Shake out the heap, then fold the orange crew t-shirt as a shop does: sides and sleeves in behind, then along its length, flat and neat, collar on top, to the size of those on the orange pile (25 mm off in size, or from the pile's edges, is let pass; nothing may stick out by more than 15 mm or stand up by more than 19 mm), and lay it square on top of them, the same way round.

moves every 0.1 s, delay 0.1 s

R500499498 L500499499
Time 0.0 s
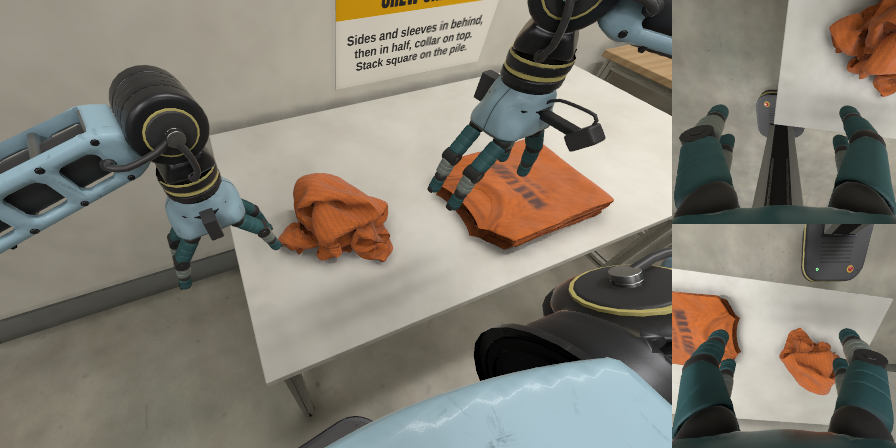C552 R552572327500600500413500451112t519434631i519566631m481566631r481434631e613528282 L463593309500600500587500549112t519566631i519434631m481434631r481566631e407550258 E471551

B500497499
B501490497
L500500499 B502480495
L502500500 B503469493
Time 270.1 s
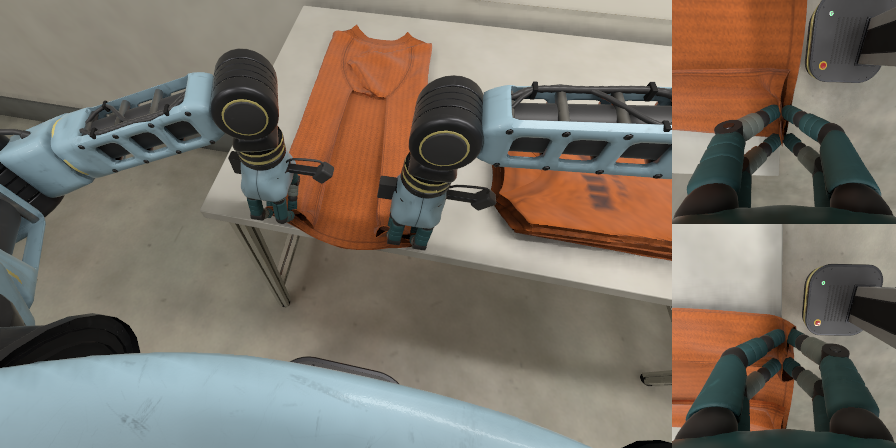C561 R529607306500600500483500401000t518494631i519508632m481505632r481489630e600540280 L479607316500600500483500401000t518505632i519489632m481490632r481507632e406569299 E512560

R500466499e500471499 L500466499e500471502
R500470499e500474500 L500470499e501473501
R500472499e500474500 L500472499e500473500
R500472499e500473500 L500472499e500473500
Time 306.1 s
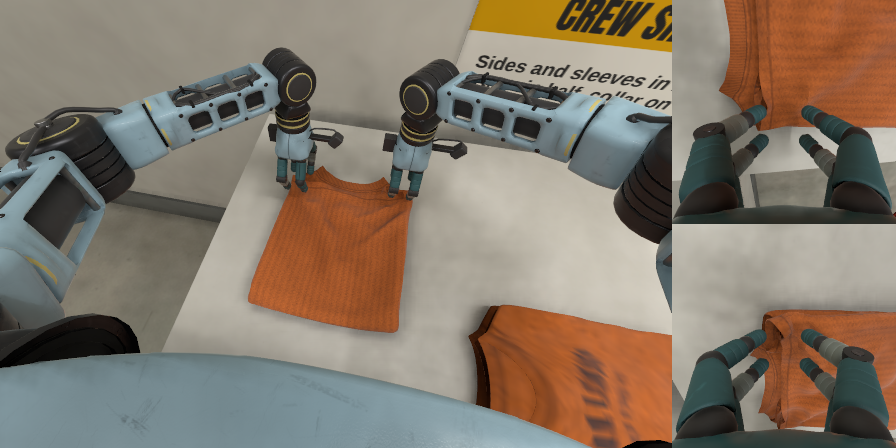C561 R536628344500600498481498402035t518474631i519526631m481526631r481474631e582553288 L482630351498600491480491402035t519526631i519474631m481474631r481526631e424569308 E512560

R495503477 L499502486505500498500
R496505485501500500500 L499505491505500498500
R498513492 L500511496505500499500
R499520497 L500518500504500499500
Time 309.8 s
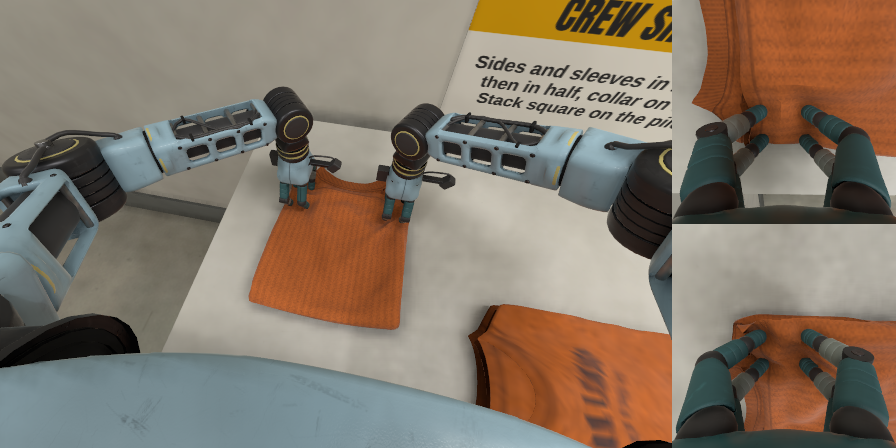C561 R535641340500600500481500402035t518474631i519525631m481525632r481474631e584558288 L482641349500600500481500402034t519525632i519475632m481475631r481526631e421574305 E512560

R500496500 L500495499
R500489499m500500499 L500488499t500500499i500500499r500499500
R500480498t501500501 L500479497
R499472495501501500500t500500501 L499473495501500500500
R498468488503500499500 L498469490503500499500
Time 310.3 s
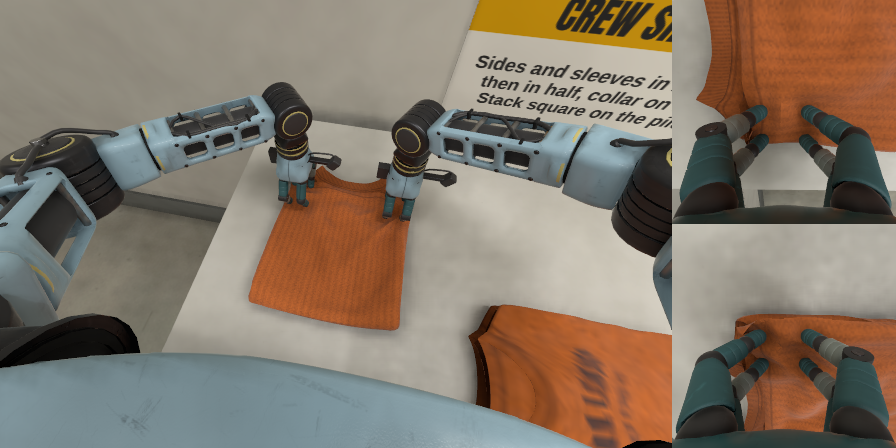C561 R535639340500600500481500402035t519474631i519525631m481525631r481474632e585557287 L482638349500600500481500402034t519525631i519475631m481474632r481525631e420573304 E512560

R496468482505500499500r500500499 L495469484505500499500r500501500
R496473476505500499500 L494473479506500499500
R495479473505500499500 L493478476506500499500
R495484470505500499500e514485494 L492484473505500499500
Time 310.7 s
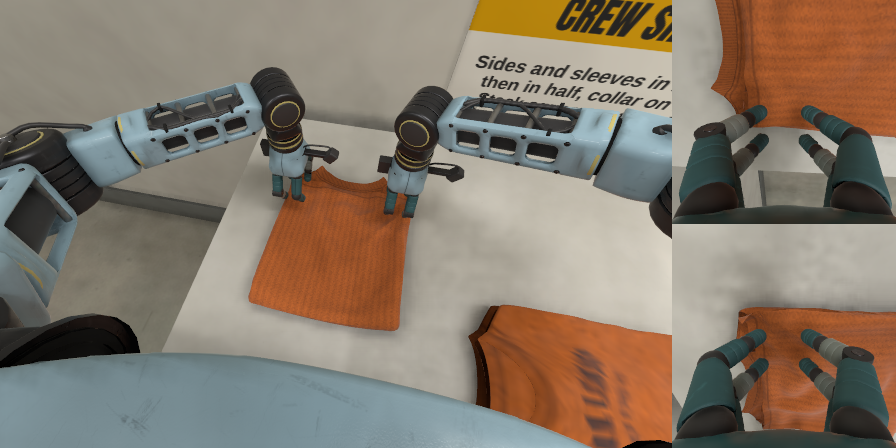C561 R534629335501600505480505402035t519474632i519525631m481525631r481474631e590551286 L481628345501600505481505402034t519525631i519475631m481474632r481526631e414570303 E512560

R494488468506500499500 L492488471505500499500
R495492470505500499500 L493492473504500499500
R495495475503500499500 L495496477504500499500
R497498484 L497498485
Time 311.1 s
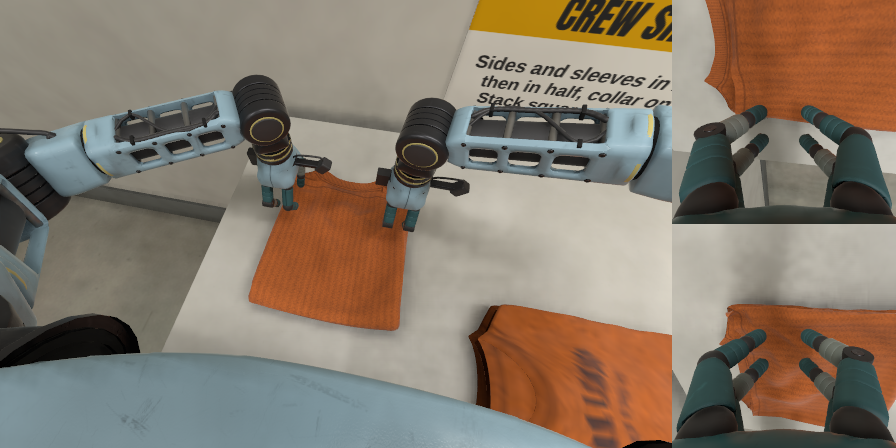C561 R532624326502599512480512403035t519474632i519525631m481525631r481474631e595546284 L478624336502599512481512403034t519525631i519475631m481474632r481526631e407569299 E512560

hold
R500500497500500500500
hold
hold
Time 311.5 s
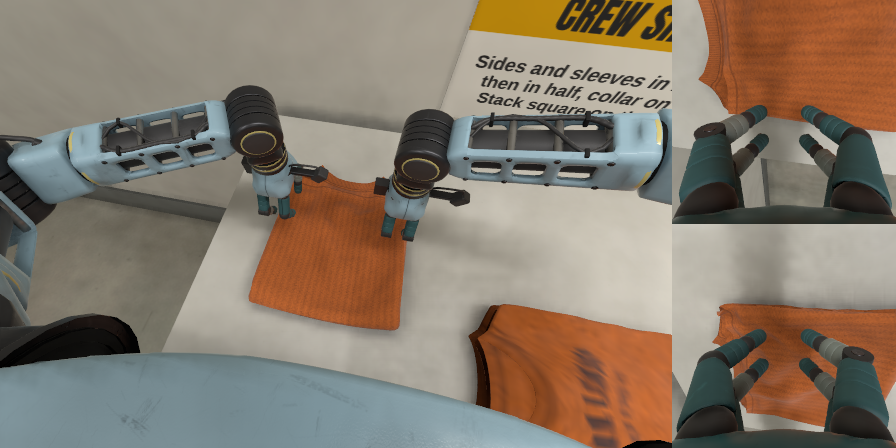C561 R531623322503599513481514403035t519474632i519525631m481525631r481474631e595546283 L477623333503599514481514403034t519525631i519475631m481474632r481526631e404568297 E512560

hold
hold
B499500500
B492500500
B479500500
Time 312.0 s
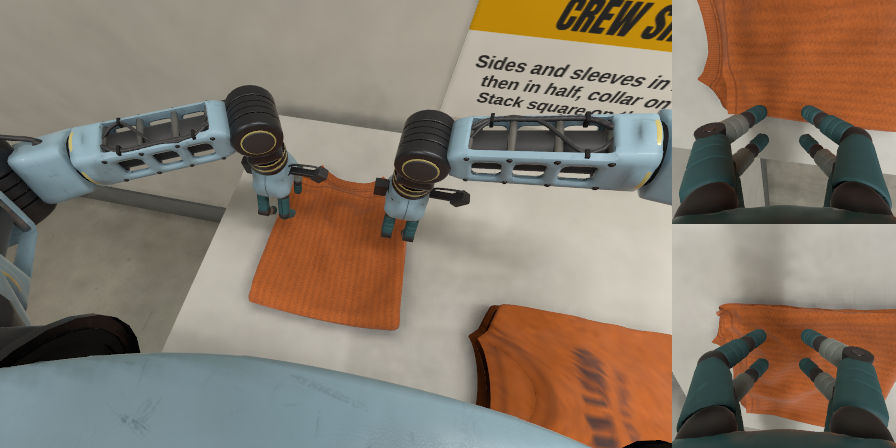C561 R531624322503599513481514403035t519474632i519525631m481525631r481474631e595546283 L477623333503599514481514403034t519525631i519475631m481474632r481526631e404568297 E512560

B464500501
B452500501
B443500501
B439500501
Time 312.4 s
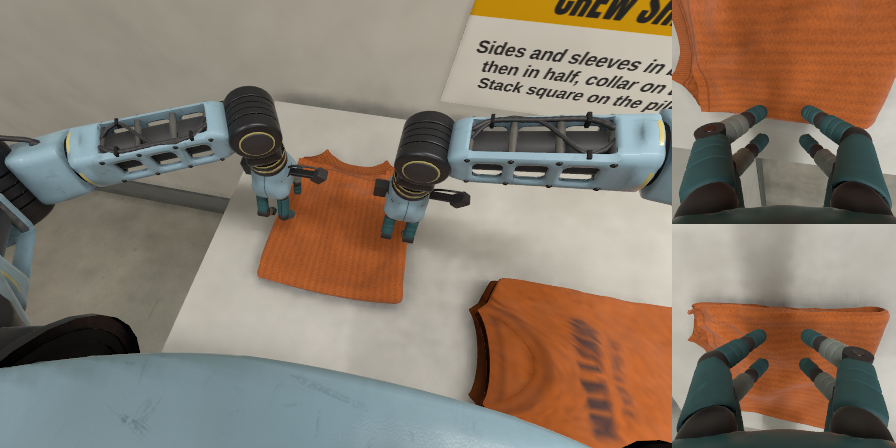C561 R531623321503599513481514403035t519474632i519525631m481525631r481474631e596545285 L477623332503599514481514403034t519525631i519475631m481474632r481526631e404568299 E512560

B439500501
B444500500
B453500500
B466500501
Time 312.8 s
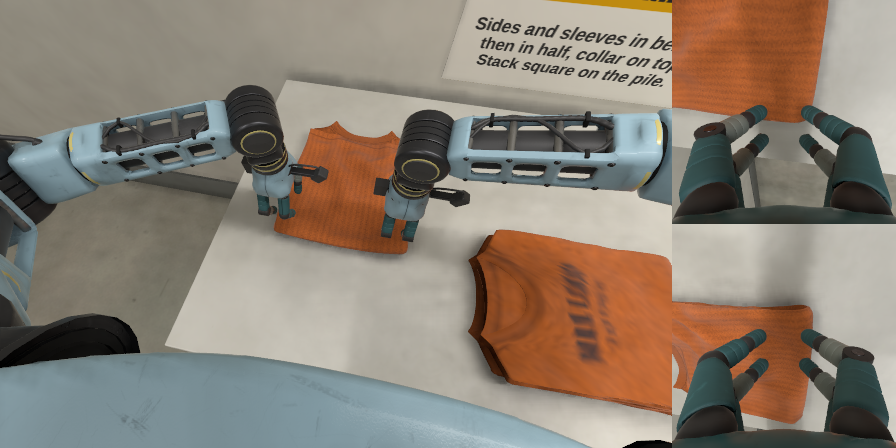C561 R531623323503599514481514403035t519474632i519525631m481525631r481474631e596546287 L477623333503599514481514403034t519525631i519475631m481474632r481526631e405568301 E512560

B481500501
hold
hold
hold
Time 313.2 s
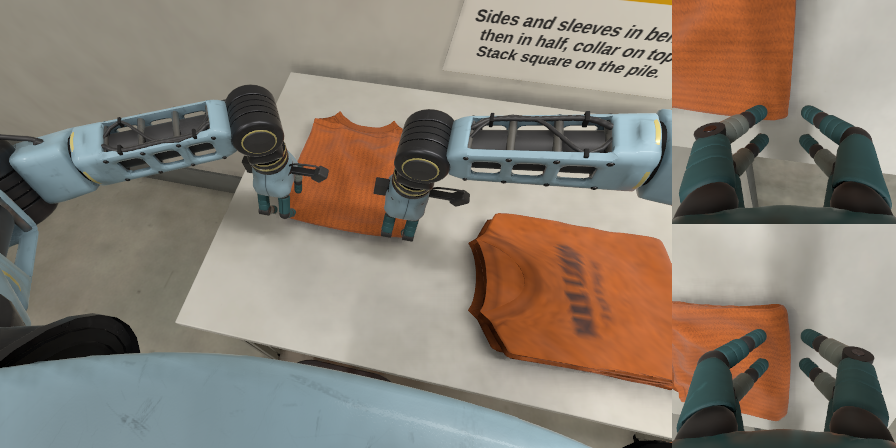C561 R531623323503599514481514403035t519474632i519525631m481525631r481474631e596546284 L477623334503599514481514403034t519525631i519475631m481474632r481526631e405568298 E512560

hold
hold
hold
hold
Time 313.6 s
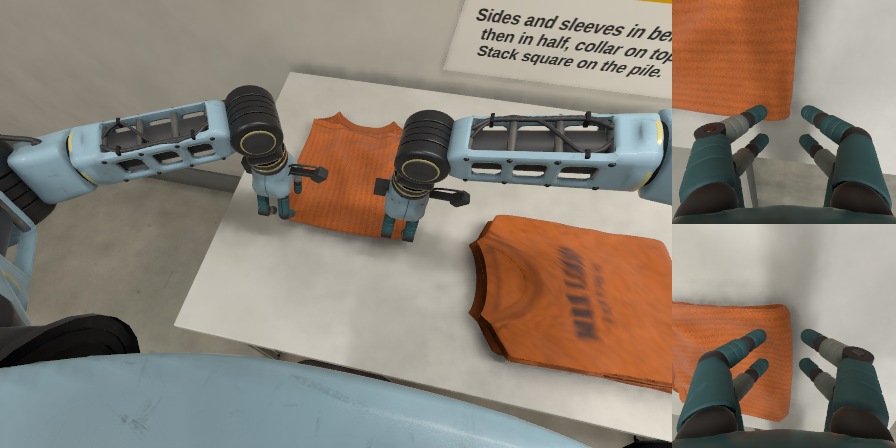C561 R531623322503599514481514403035t519474632i519525631m481525631r481474631e596546283 L477623333503599514481514403034t519525631i519475631m481474632r481526631e404568297 E512560

hold
R501503499 L501503499
R501507498501500500500 L501507497501500500500
R501512496 L501513495
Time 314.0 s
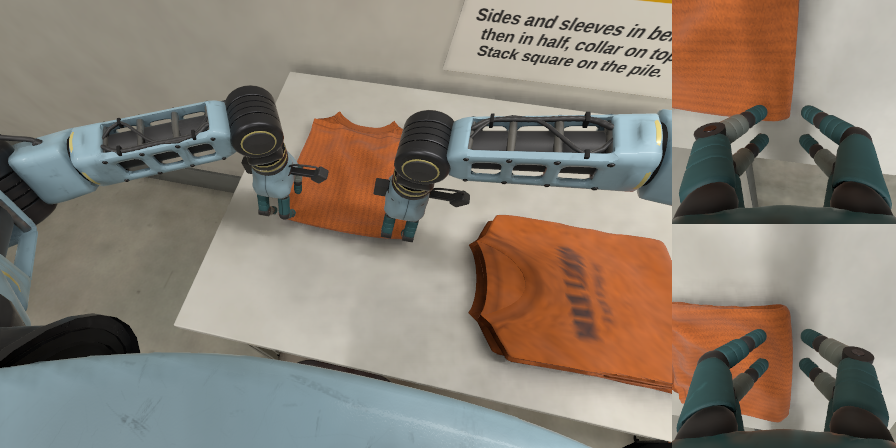C561 R531624322503599513481514403035t519474632i519525631m481525631r481474631e595546283 L477624333503599514481514403034t519525631i519475631m481474632r481526631e404568297 E512560

R500517496502500500500 L501517495502500500500
R500520497 L501520495
R500521497502500499500 L501521496502501500500
R501521498502501499500 L501521496
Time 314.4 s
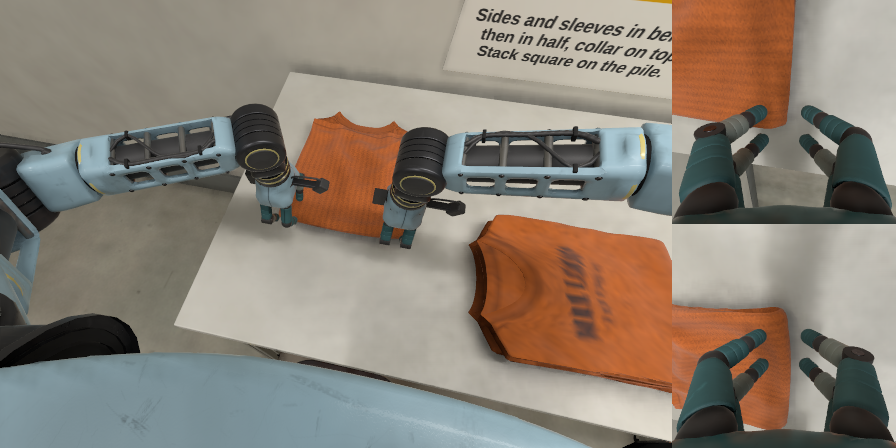C561 R531630321503599515481515403035t519474632i519525631m481525631r481474631e595548283 L478630332503599515481516403034t519525631i519475631m481474632r481526631e404570296 E512560

R500521498 L501521497502500499500
R500522498 L500522497
R501521498501500500500 L500521498
R501518499 L500518499
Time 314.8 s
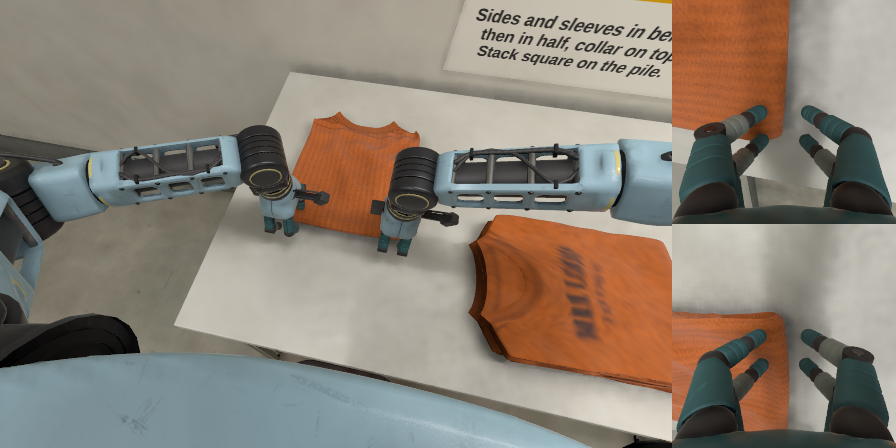C561 R531637321504599516480516403035t519474632i519525631m481525631r481474631e594552284 L478637331503599517481517403034t519525631i519475631m481474632r481526631e405573295 E512560

R501514499 L501514499
R500509499 L500508499
hold
Rt500500499 L500501499m500500499
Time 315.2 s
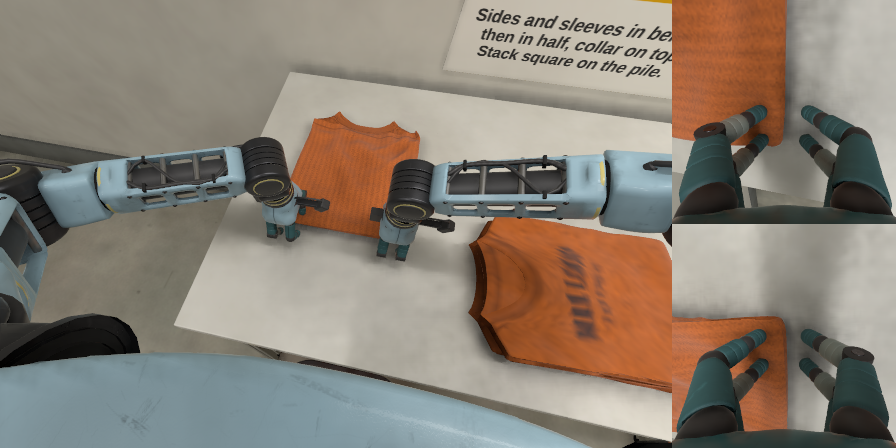C561 R531642321504599517480517404035t519474632i519525631m481525631r481474631e593555284 L478641331504598517481517403034t519525631i519475631m481474632r481526631e405575295 E512560

hold
Rt500501499
Li500500501
Rt500501500
R500501499r500501500 L500500499
R501503499r500501500 L500501499
R501504499r500501501
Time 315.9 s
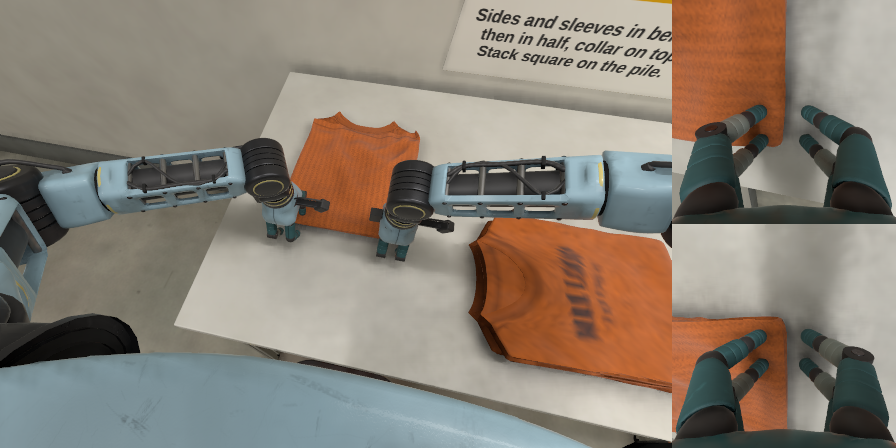C561 R531642321504598517480517404034t519474631i519525631m481525631r481474631e593555284 L478642331504598517481517403035t519525631i519474632m481474631r481526631e405575295 E512560

R501504499 L500501499
Rt500500501
hold
Ri500501501m500501501 Li500500499
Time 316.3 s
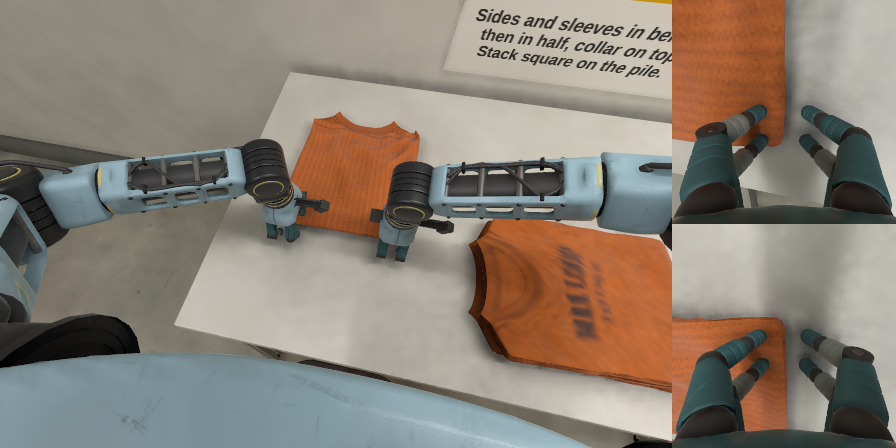C561 R531642322504598517480517404034t519474631i519525631m481525631r481475632e593556284 L478642331504598517481518403035t519525631i519474631m481474631r481526631e405575295 E512560

Rt500501500 Lm500501501
hold
Rt500506500i500496501m500496501r500506500 Lt500496500i500505500m500505500r500495500
R501502501i500495500m500495500 L501500501i500504500m500506500
R501502502t500506500i500495500r500506500 L501500502t500496500i500504500r500495500
R501502503t500506500i500494500m500494500r500506500 L501500503t500496500i500505500m500506500r500495500
Rt500506500i500494500m500495500r500506500 L501500502t500496500m500506499r500495500
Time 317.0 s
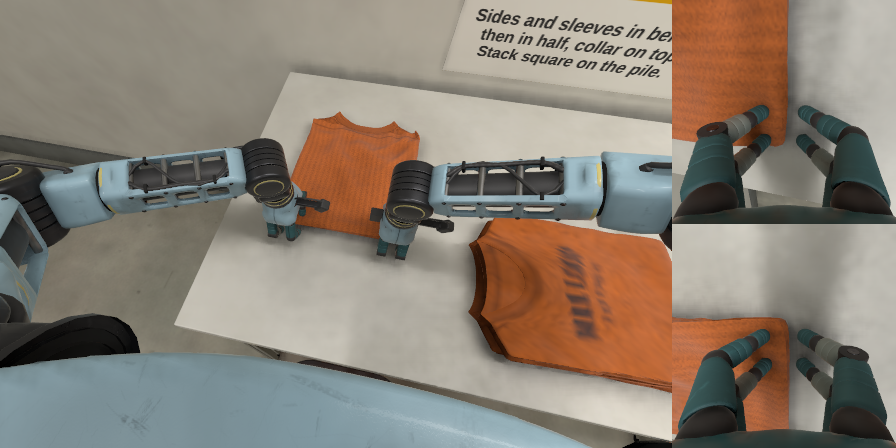C561 R532642322504598517480518404026t519479632i519521631m481521631r481479632e593556284 L478642332504598517481518403028t519522631i519477631m481478631r481522631e406575295 E512560

R501502501t500506500i500495500m500495500r500506500 L501500502t500496500i500504500m500506499r500495500
R501502501t500506500i500494500m500495500r500506500 L501500502t500496500i500504500m500506500r500495500
R501502501t500507499i500494500m500495500r500507499 L501500502t500496500i500504500r500495500
R501502501t500502499i500494500m500495500r500507499 L501500502t500496500i500504500m500505500r500495500
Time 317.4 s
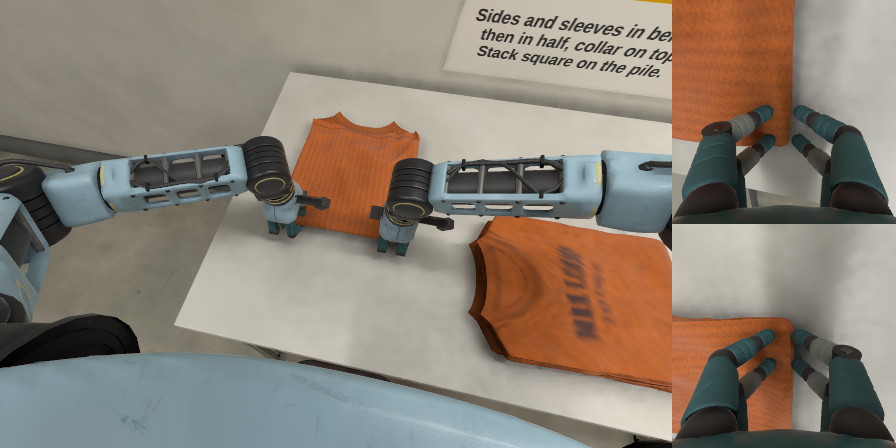C561 R532642323504598518480518404015t519484632i519515631m481516631r481484632e593555284 L478642333504598517481518403019t519517631i519482631m481483631r481516631e406575295 E512560

R501502501i500494499m500494499r500507499 L501500502t500496500i500504500m500506500r500495500
R501502501i500493499m500494499 L501500502t500496500i500505500r500495500
R501502502i500493499m500493499r500502499 L501501502t500496500i500505500m500506499r500495500
R501502502i500493499 L501501502t500495500i500500499m500507499r500495500
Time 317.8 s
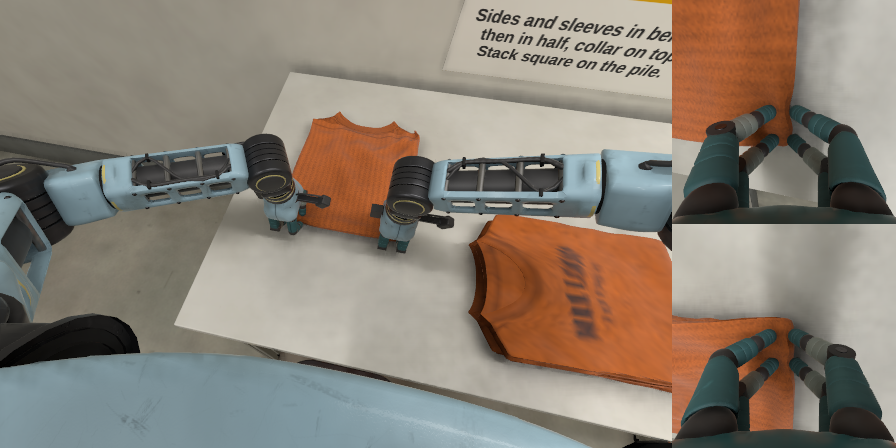C561 R532642324504598517480518404011t519485631i519512632m481513632r481486632e592556285 L478642334504598517481518403012t519513631i519485631m481487632r481511631e406575296 E512560

R501502502i500492499m500493499 L501500502t500495500i500499500r500495500
R501502502t500501500i500492499m500492499 Lt500494500m500506500r500494500
Ri500496498r500502499 L500501501t500494499m500506499r500493499
Rt500501500i500497498m500492499 Lt500493499m500507499r500492499
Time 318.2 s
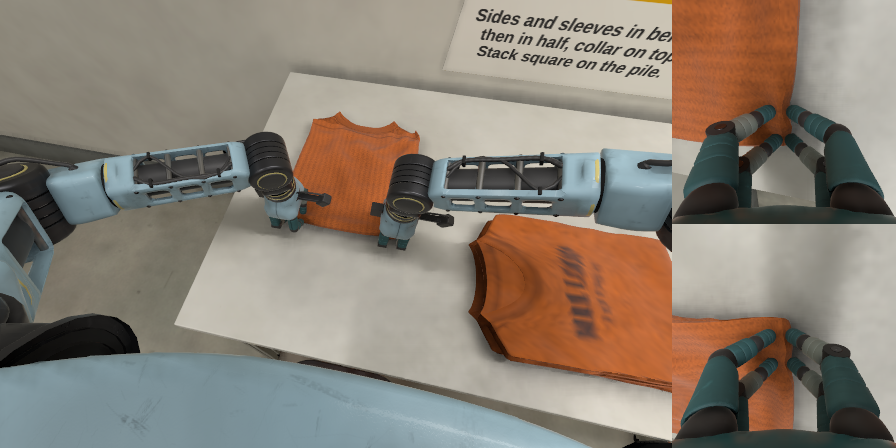C561 R532642325504598517480518404009t519484631i519509633m481511632r481485632e592556285 L478642335504598517481517403010t519509632i519483631m481491632r481508632e407575296 E512560

Rt500502499i500494497m500495498r500504499 L500501500t500493499m500508499
Rt500507497i500486494m500488494r500511496 Lt500493499m500503499r500496498
Rt500512495i500479490m500482490r500518492 Lt500495497i500509497m500509496r500489495
Rt500514495i500477488m500479488r500522490 L500501500t500490495i500517494m500517492r500481491
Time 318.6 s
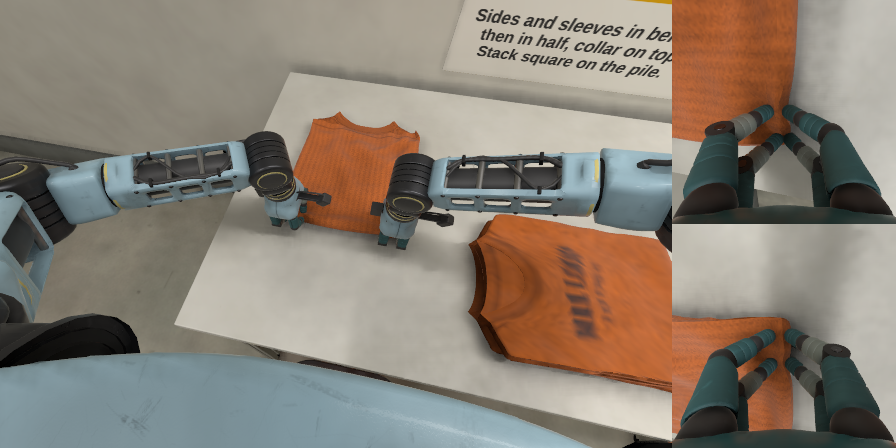C561 R532642325504598517480518404006t519484631i519507632m481508632r481485632e592556285 L478642335504598517481518403007t519505632i519482632m481492633r481507633e407575296 E512560

R501502500t500511496i500482490 Lt500487492i500524490m500524487r500475486
Lt500487493m500524487
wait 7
R501500500 L500499500
R501497500 L500497500
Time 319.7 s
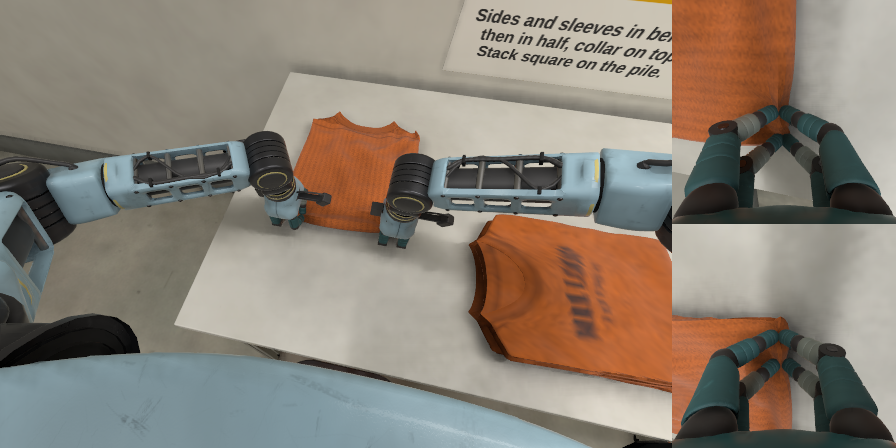C561 R532642325504598517480517404000t519487630i519502630m481505631r481488630e592556285 L478642335504598517481518403000t519502630i519487631m481493632r481504632e407575296 E512560

R501494500 L500493500
R501491500 L501490500
R501488500r500518492 L501488500
R501487500 L501487500
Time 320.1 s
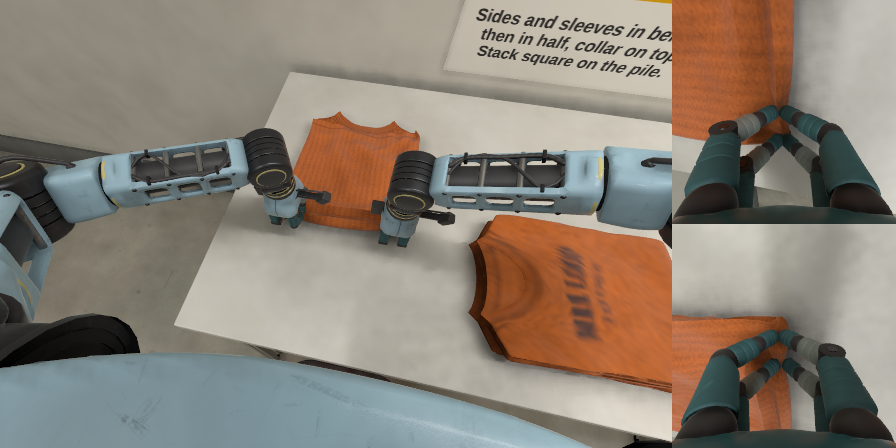C561 R532641325504599517480517404000t518487630i519502630m481505631r481488630e593555284 L478640335504598517481517403000t519502630i519487630m481493632r481504632e407575296 E512560

R501489500 L500489500
R501492499 L500491500
R500495499
hold
